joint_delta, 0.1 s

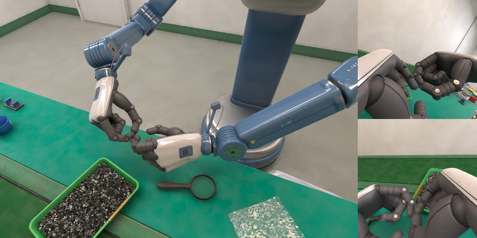R joints 25 39 -18 91 64 -55 30, 816 -290 134, 5 64 -77, 100 -8 -1, 0, tips 25 56 155, 26 75 157, 9 64 89, -14 61 80, -31 59 73. L joints 68 7 -111 58 65 30 80, 797 -278 123, -17 -94 -29, -92 26 -30, 16, tips 24 -41 154, 24 -93 157, 9 -62 105, -14 -57 94, -31 -56 85. Torso joints 411. Camera 1120 15 652, -60 -29 -74, -40 91 -3

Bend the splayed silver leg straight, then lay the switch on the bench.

R500500500500499500500501t503515491i501493497m500500500r499500500l500500501 L503508498507497501504499t500501500i499500500m500500500r500500499l500500500
